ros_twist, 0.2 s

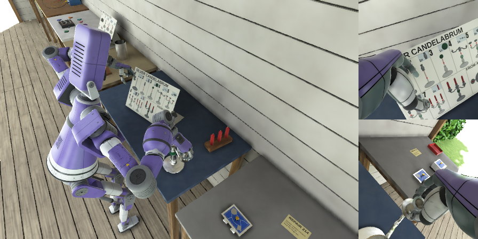R 347 -402 202, 1 0 -100, 33 -95 0, 22, tips 15 28 124, 24 66 125, 5 65 125, -10 43 56. L 381 265 252, 4 -34 -94, -100 -9 -1, 37, tips 15 -11 124, 15 -82 125, 6 -44 74, -10 -40 66. Base. Camera -16 -898 1035, 40 59 -70, 82 -57 -1

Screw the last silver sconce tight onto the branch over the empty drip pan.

right_twist: {linear: {x: -0.003, y: 0.003, z: 0.000}, angular: {x: -0.03, y: 0.00, z: -0.23}}
right_gripper: {position: 0.007}
right_thumb: {thumb_x: 0.000, thumb_y: 0.000, thumb_z: 0.000}
right_index: {index_x: 0.000, index_y: 0.000, index_z: 0.000}
right_middle: {middle_x: 0.000, middle_y: 0.000, middle_z: 0.000}
right_ring: {ring_x: 0.000, ring_y: 0.000, ring_z: 0.000}
left_twist: {linear: {x: 0.000, y: 0.000, z: 0.000}, angular: {x: 0.00, y: 0.00, z: 0.00}}
left_gripper: {position: 0.037}
left_thumb: {thumb_x: 0.000, thumb_y: 0.000, thumb_z: 0.000}
left_index: {index_x: 0.000, index_y: 0.000, index_z: 0.000}
left_middle: {middle_x: 0.000, middle_y: 0.000, middle_z: 0.000}
left_ring: {ring_x: 0.000, ring_y: 0.000, ring_z: 0.000}
cmd_vel: {linear: {x: 0.000, y: 0.000}, angular: {z: 0.00}}
